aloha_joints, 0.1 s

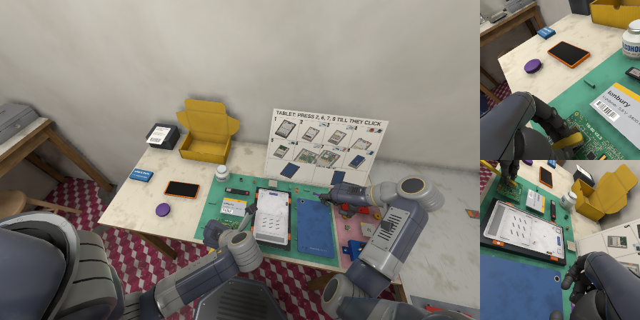R joints 15 19 13 97 36 -113 -78, 418 -249 110, 0 0 -100, 42 91 0, 17, tips 17 24 107, 17 69 108, 6 43 74, -10 40 66, -21 39 60. L joints -43 -9 -11 106 -41 -109 125, 306 113 30, 25 -6 -97, -25 -97 0, 8, tips 15 -34 124, 24 -56 126, 6 -57 125, -10 -43 56, -22 -42 51. Torso joints 644. Base. Camera 106 13 696, 62 11 -78, 18 -98 0
[-0.750, -0.150, -0.186, 1.851, -0.710, -1.896, 2.177, 0.08, 0.015, -0.034, 0.124, 0.024, -0.056, 0.126, 0.006, -0.057, 0.125, -0.010, -0.043, 0.056, -0.022, -0.042, 0.051, 0.270, 0.326, 0.225, 1.698, 0.629, -1.969, -1.354, 0.18, 0.017, 0.024, 0.107, 0.017, 0.069, 0.108, 0.006, 0.043, 0.074, -0.010, 0.040, 0.066, -0.021, 0.039, 0.060, 0.644, 0.000, 0.000, 0.000]

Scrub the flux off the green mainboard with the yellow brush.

[-0.749, -0.152, -0.184, 1.848, -0.709, -1.894, 2.175, 0.00, 0.018, -0.055, 0.117, 0.022, -0.045, 0.122, 0.005, -0.049, 0.121, -0.010, -0.043, 0.056, -0.021, -0.041, 0.052, 0.270, 0.326, 0.225, 1.697, 0.629, -1.969, -1.354, 0.18, 0.017, 0.024, 0.106, 0.017, 0.069, 0.108, 0.006, 0.044, 0.074, -0.010, 0.040, 0.066, -0.021, 0.039, 0.059, 0.644, 0.000, 0.000, 0.000]
